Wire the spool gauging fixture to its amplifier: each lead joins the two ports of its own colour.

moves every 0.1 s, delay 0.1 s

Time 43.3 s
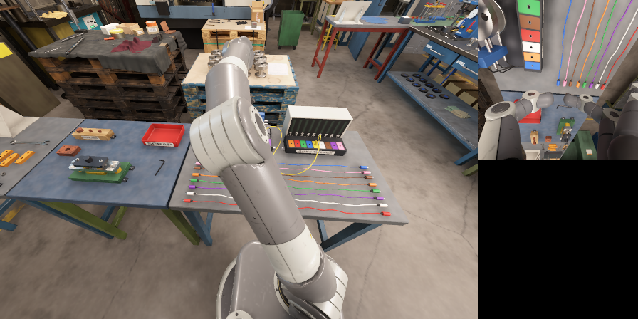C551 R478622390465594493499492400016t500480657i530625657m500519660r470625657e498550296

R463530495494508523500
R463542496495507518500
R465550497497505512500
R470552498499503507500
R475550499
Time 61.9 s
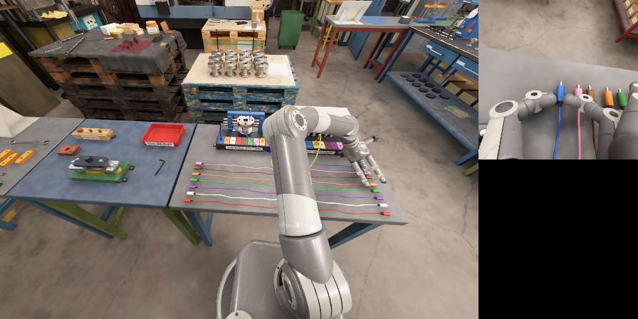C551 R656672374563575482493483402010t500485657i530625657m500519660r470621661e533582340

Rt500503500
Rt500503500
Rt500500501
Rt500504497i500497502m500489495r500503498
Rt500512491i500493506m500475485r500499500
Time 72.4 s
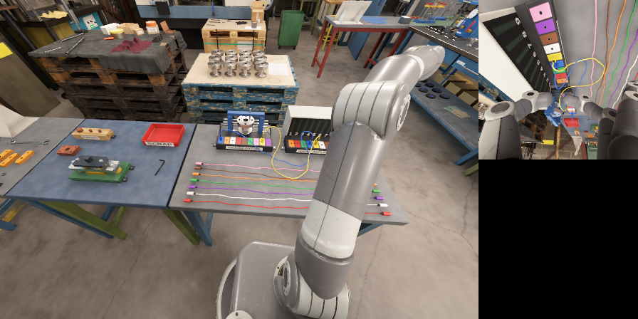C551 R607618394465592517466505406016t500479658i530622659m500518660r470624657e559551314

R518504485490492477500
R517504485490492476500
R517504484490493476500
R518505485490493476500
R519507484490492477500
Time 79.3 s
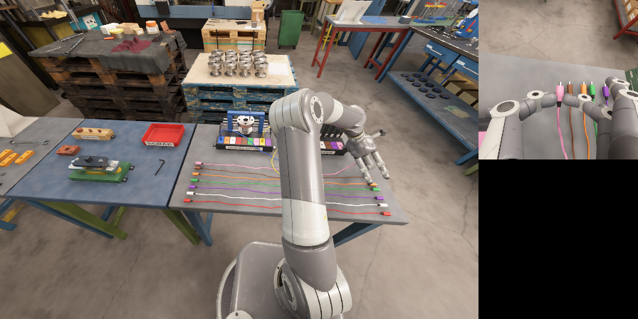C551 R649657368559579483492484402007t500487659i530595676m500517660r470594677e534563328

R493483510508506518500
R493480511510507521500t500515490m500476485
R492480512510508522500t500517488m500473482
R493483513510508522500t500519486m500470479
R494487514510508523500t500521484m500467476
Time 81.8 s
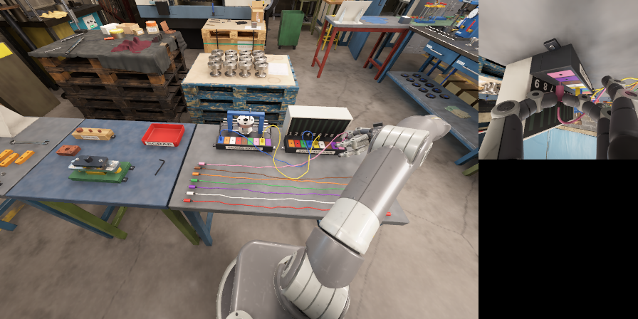C551 R635651400436562544444501417007t500487659i530588679m500517661r470588678e599581319

R499504500
R499506500i500504498r500503498
R499507500
R499506500501500499500
R500505500
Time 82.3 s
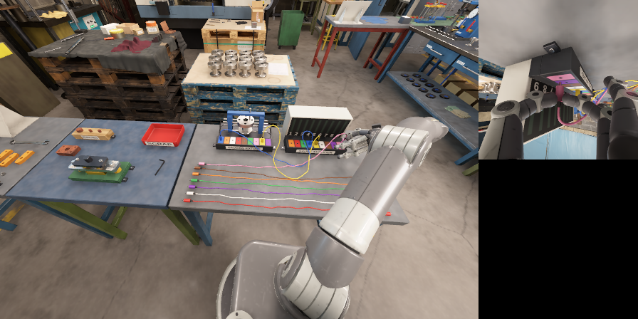C551 R635654401436562545444502417007t500487659i530593677m500517661r470593677e599581319

R500504500
R500504500
R500504500
R501504500
R501504500t500512492i500501500m500480488r500501500
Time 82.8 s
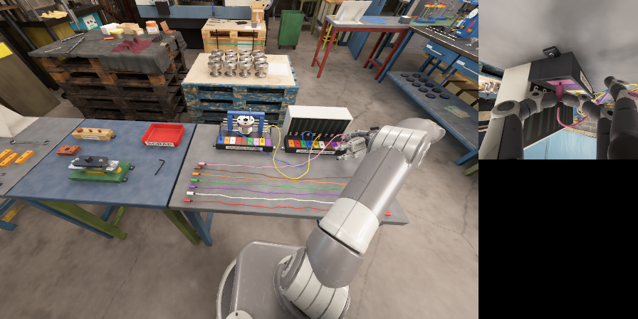C551 R635656401436562546444503417007t500487659i530593676m500517661r470593676e600582320

Rt500515490m500476485
R500503499t500517488m500473482
Rt500519486m500470478
Rt500521484m500467475
Rt500523482m500465472
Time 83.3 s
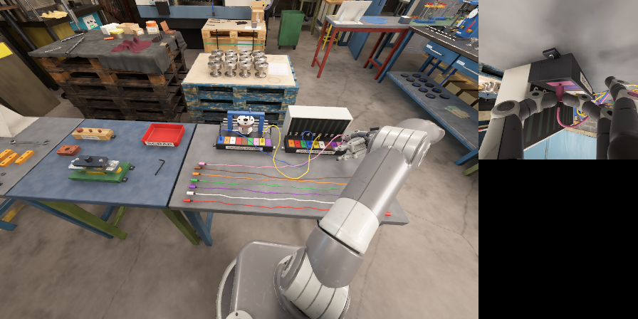C551 R635656401436562546444503417007t500487659i530594676m500517661r470594676e600582320

hold
R500503500
R500504500
R500505500
hold
R500506499
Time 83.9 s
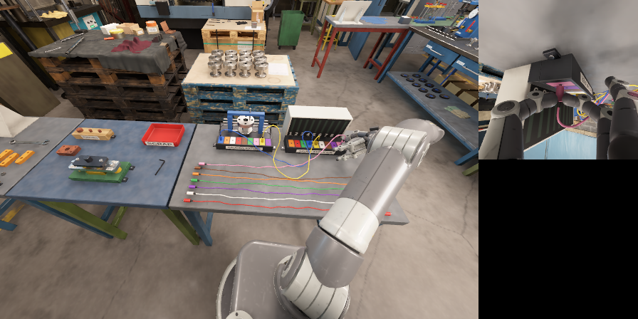C551 R635656401436562546444503417007t500487659i530594676m500517660r470594676e600582320

R500507500
R500508500499500500500
R500507500
R500506499
hold
hold
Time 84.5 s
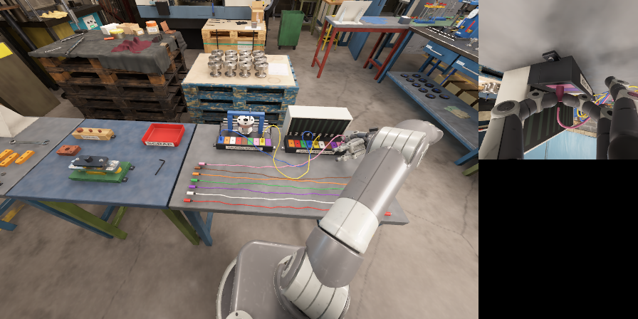C551 R635657401436562546444503417007t500487659i530594676m500517661r470594676e600583320

R500505500t500513491m500478487
R500504500t500501499m500497499
Rt500499500m500501500
R500503500t500497500m500503500
R500499500t500496500m500504500
R501496499t500495500m500504500
R505492496t500495500i500513494m500501500r500513494
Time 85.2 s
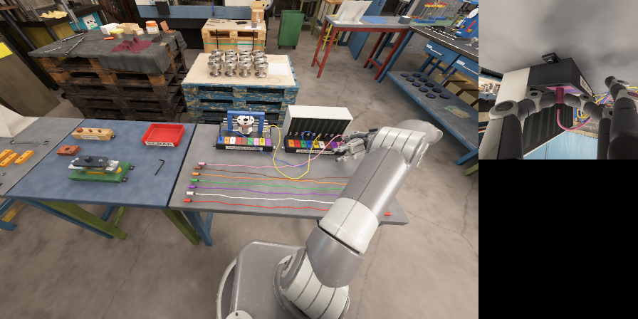C551 R635658400436562545444503417013t500484658i530594676m500520661r470594676e600583320

R509486493i500520489m500499500r500520489
R511480492i500522486r500522486
R509475493i500515490m500498500r500515490
R500470493499498500500t500499500i500511491r500511491
R490464492499497499500i500507494r500507494
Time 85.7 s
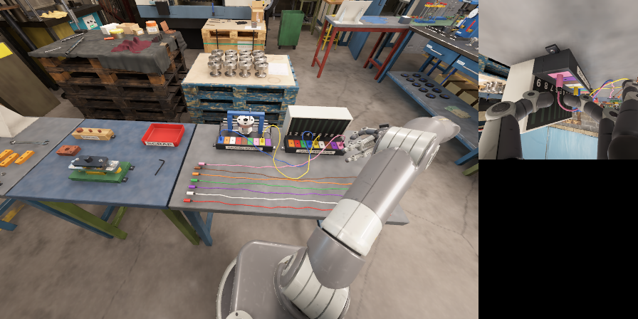C551 R639646396436562544445502417016t500480658i530620661m500519661r470620661e601579316

R481455490498495499500
R475449488497494499500
R466452489497494499500
R456460490497493499500
R447472492497493499500
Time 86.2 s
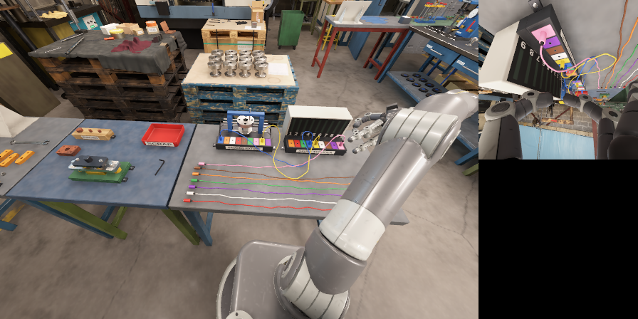C551 R623622390434566536453500412016t500479658i530624657m500518660r470624657e588560311

R442483493497493499500
R439493495497494499500
R437500496497494499500
R437503497497494499500
R438502497497494499500
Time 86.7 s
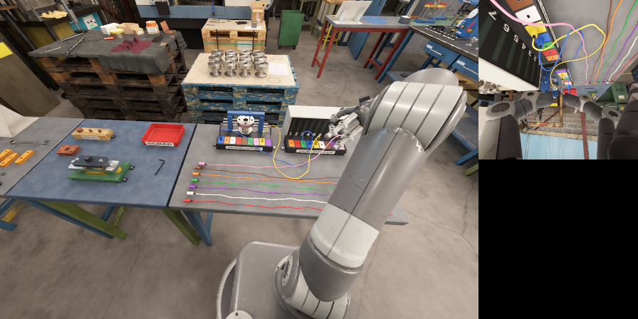C551 R593618388432568527461498408016t500479658i530624657m500518660r470624657e571547306

R439502496498495498500
R439502496498495498500
R438502496497495499500
R438502497497494499500
R438502497498494499500
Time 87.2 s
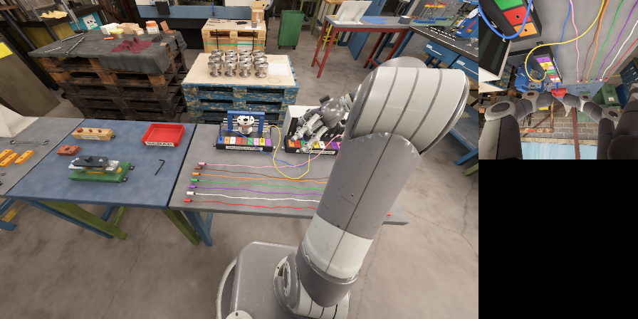C551 R555619385432571516471494404016t500479658i530624657m500518660r470624657e552537296

R439502497498495499500
R440502497498495499500
R439502497498495499500
R438502496497495499500
R438502496498495499500
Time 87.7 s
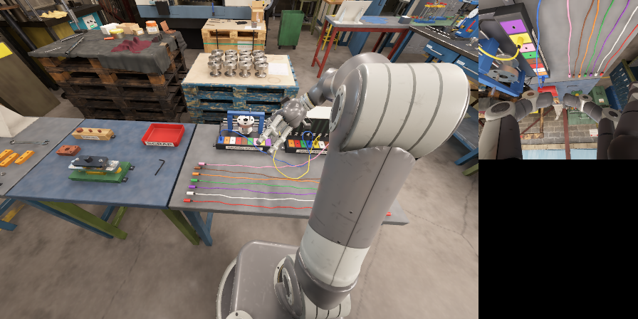C551 R521620383432573507480491402016t500479658i530624657m500518660r470624657e542534290

R439502497498495499500
R439503497498496499500
R439506497498496499500
R440510496498495499500
R443518496499496499500
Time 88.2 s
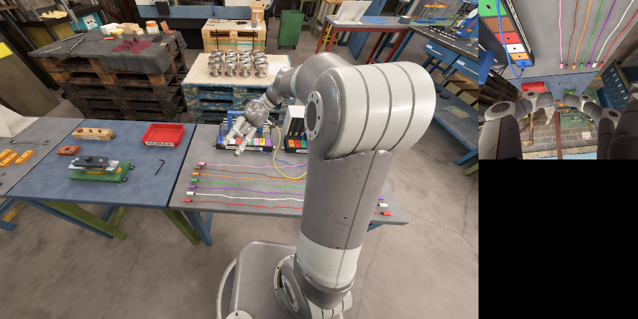C551 R488624381434575497489487402016t500479658i530624657m500518660r470624657e533535291

R446526497499497499500
R452536497
R458543497500499500500
R467546497
R474546498
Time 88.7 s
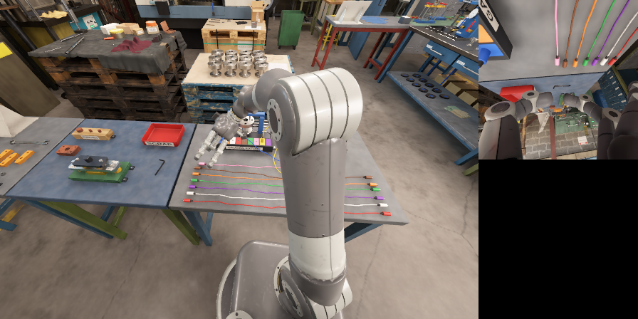C551 R462644379435576493493485401016t500479658i530624657m500518660r470624657e523541300

R481540498
R487531498
R492520499
R496512500500500500500
R498505500
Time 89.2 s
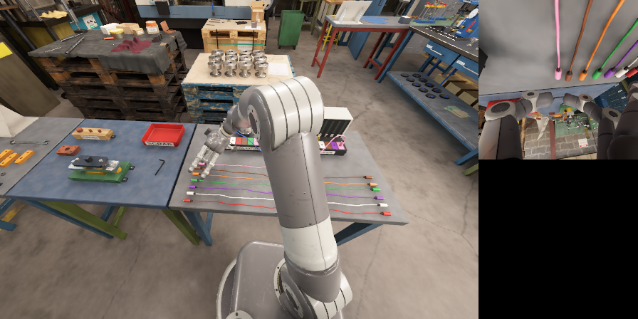C551 R455659379435576494493485401016t500479658i530624657m500518660r470624657e518547306

R500501500
hold
hold
R500504500e503500503
R500508499
R500510498
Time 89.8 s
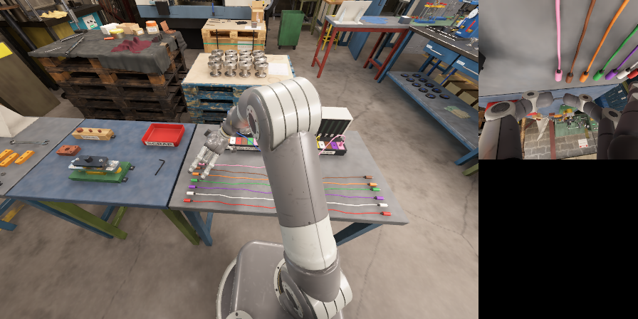C551 R454660379435576494493485401016t500479658i530624657m500518660r470624657e518547308

R499511497
R499513497
R500515497500501500500
R500514498
R500511499
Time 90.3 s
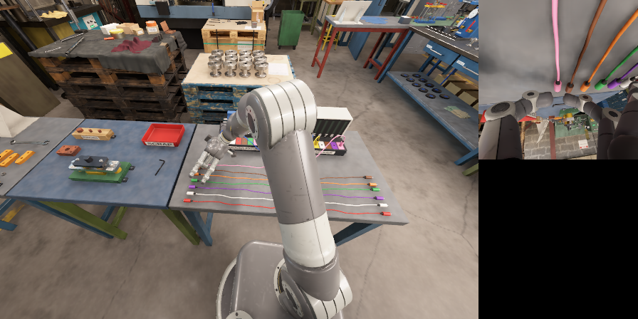C551 R454668377435576494492485401016t500479658i530624657m500518660r470624657e517550310

R500509500
R500507500
R500505500
R501504500
hold
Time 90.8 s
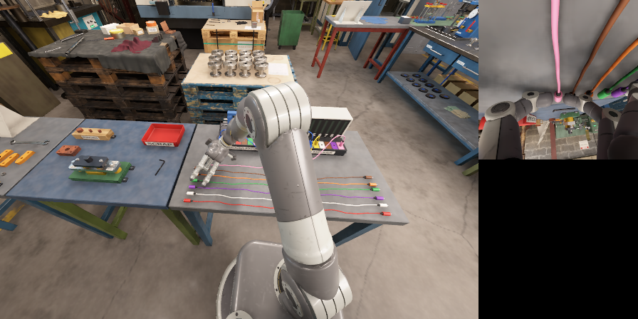C551 R454672377435576494492486401016t500479658i530624657m500518660r470624657e517551312

hold
Rt500502500m500497499
Rt500504500m500494499
Rm500495500
Rt500504500m500495500
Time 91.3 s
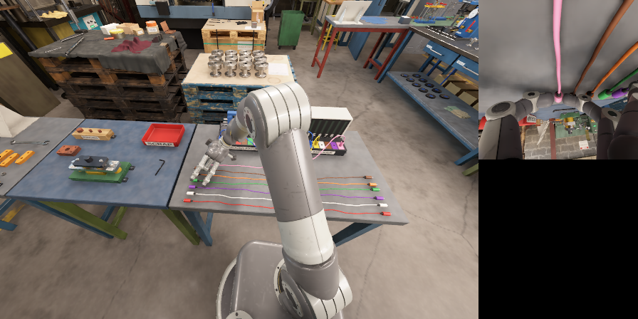C551 R454672377435576495492486401010t500482657i530624657m500515660r470624657e517551312

Rt500500499m500497498
Rt500509495i500496504m500483489r500495504
Rt500517489i500493506m500471479r500493506
Rt500521486i500493506m500467474r500492506
R500501499i500492506r500492506
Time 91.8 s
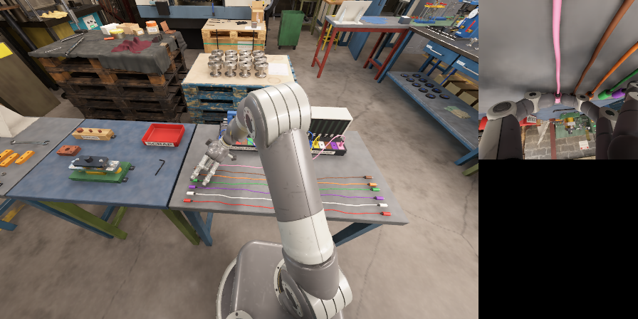C551 R454672377435576494492486401008t500483657i530619662m500513660r470619661e517551312

R500500499t500523485i500492506m500465473r500492506
R500499499i500492506r500492505
R501494500i500492506m500465472r500492505
R503489500i500492505r500492505
R505485500i500493505m500465472r500492505
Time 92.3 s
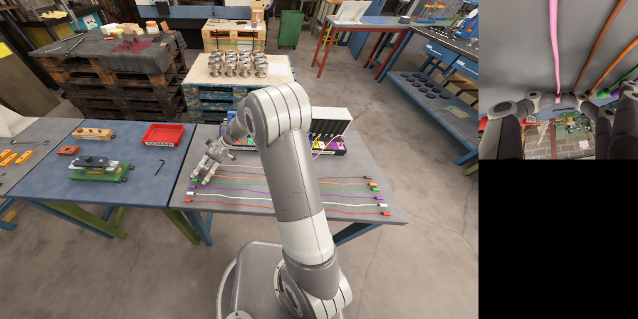C551 R454671377435576494492485401007t500483658i530612667m500514661r470608669e517551311

R506482500t500519487i500493504m500469477r500492504
R507481499t500516490i500492505m500473482r500491504
R508482499t500513492i500495503m500478486r500491504
R507486500t500511493i500497502m500481488r500491504
R504492500i500500499r500496502
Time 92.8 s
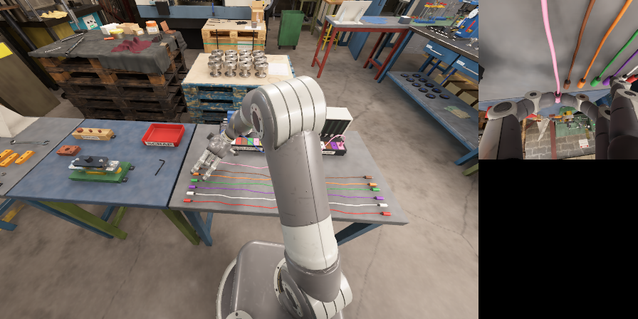C551 R458661377435576494492486401007t500483658i530601674m500513661r470594676e520546306

R502496500i500503498r500499500
Ri500502498r500502499
Ri500498501r500503499
hold
hold
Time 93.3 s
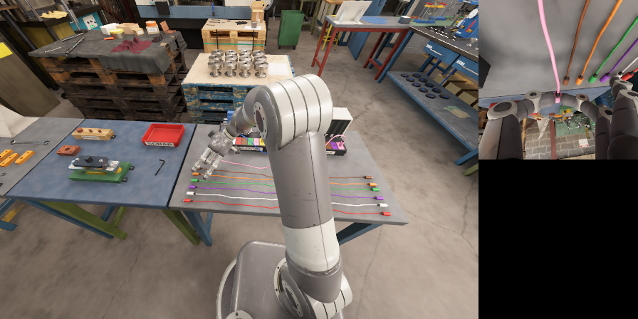C551 R459659377435576494492485401007t500483658i530600674m500513661r470594677e520545305

R502496500501499498500
R505489502501498496500
R510480504502497492500
R514472506503496488500
R518463507504495484500t500513492m500478485
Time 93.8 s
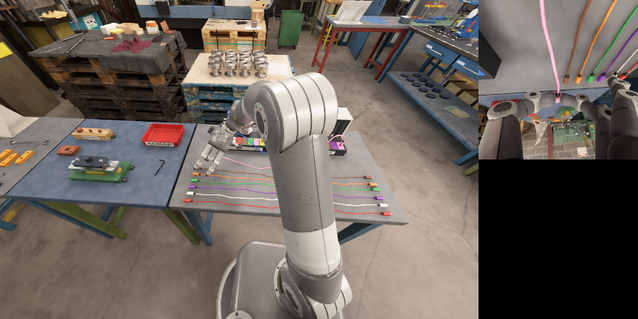C551 R463651378445583494495489401007t500483658i530599675m500513661r470594677e520542300

R522455509505493480500t500515490m500475482
R526453511506492478500t500518489m500472479
R527456513506493477500t500520487m500469476
R527463515506493477500t500522485m500466473
R528470516506492477500t500523484m500465471
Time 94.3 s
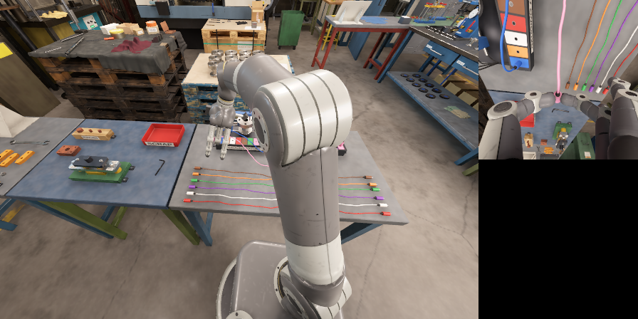C551 R478628385481598499506501400007t500483658i530599675m500513661r470594677e518539293

R530478518506492476500
R531485520506492476500
R531491521506492477500
R532494522506492477500
R532495522507492476500
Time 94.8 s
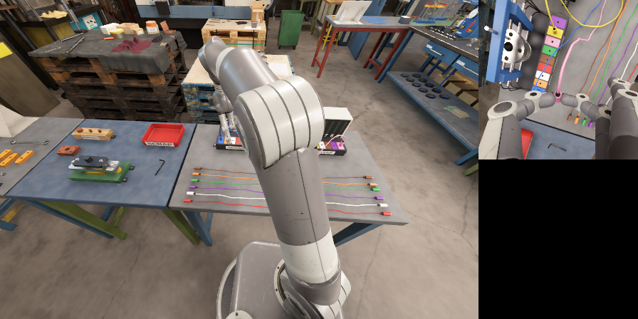C551 R494621394518598510521506402007t500483658i530599675m500514661r470594677e513541294

R532496522507492476500
R532496522506493477500
R533497522506493477500
R532502522507492476500
R531509521507492477500
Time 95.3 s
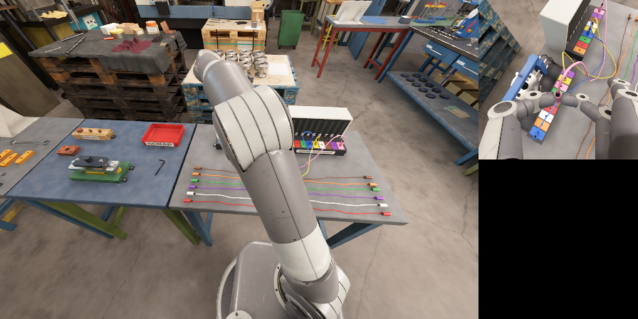C551 R515618408558577527539504408007t500483658i530599675m500514661r470594677e503547296

R524522516505494482500
R515534510503496489500
R509542505502497493500e476519505
R505548500501499496500e460528499
R500549495e454534495
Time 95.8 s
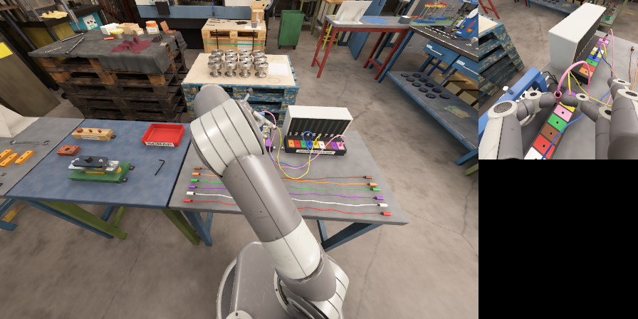C551 R523634414570563535545500411007t500483658i530599675m500514661r470594677e495553299

R498540490e461529491
R500528487e471521489
R501516488500501500500e482512491
R499509492500501500500t500521485i500499500m500466473e490506494
R500505496t500519487m500469476r500499500e496503497
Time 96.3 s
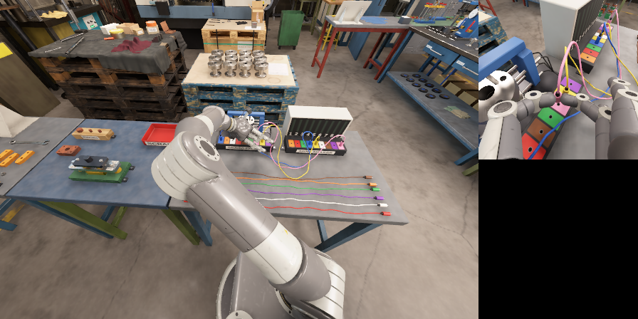C551 R523651408571562535544500410007t500483658i530598675m500513661r470594677e476567294

R500501498t500516489i500496502m500473480r500495502
Rt500513492i500494503m500477485r500494502
Rt500511493i500495502m500481488r500497501
Ri500499500r500501500
R501502500r500504499
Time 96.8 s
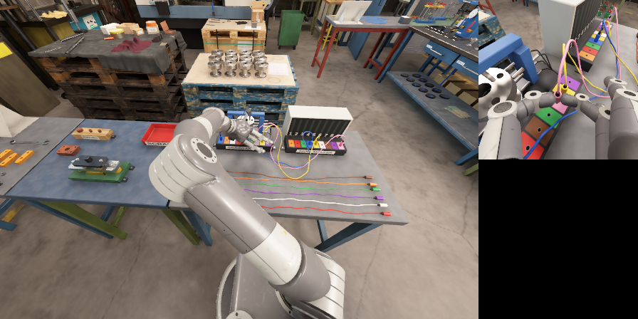C551 R523651408571562535544500410007t500483658i530592678m500513661r470590678e476567294

R501505500
R501507500e495506500
R500507500r500501499e494507500
R500506500e494506499
R500505500e494507499
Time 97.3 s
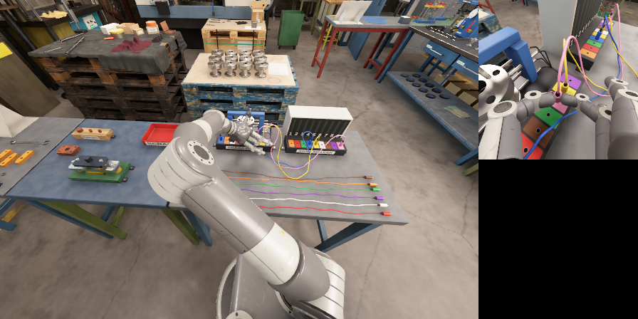C551 R523655408570562535544500410007t500483658i530594677m500513661r470593677e473570294

R500504499e494507498
R500503499e495506498
R499504499t500512493m500480487r500501500e495506499
Rt500514491m500476484e494507499
R499504500t500516489m500473480
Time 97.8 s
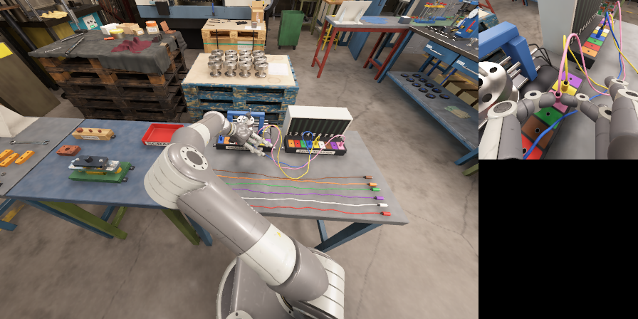C551 R523656408571562535544500410007t500483658i530594677m500513661r470594676e471573293

Rt500519487m500470477e495506499
Rt500521486m500467474
Rt500523484m500465471
hold
hold
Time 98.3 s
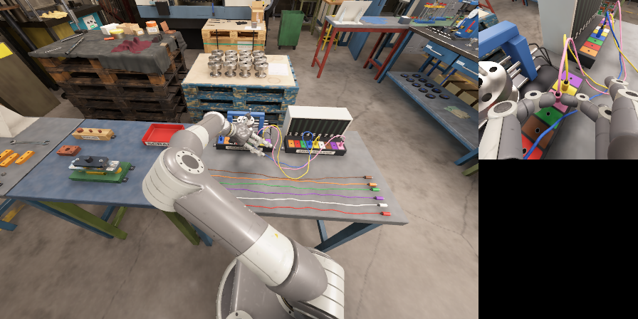C551 R523656408571562535544500410007t500483658i530594677m500513661r470595676e469575293

hold
hold
R500504499
R500505499e495507499
R500506499e493510498
R499507499e494509499
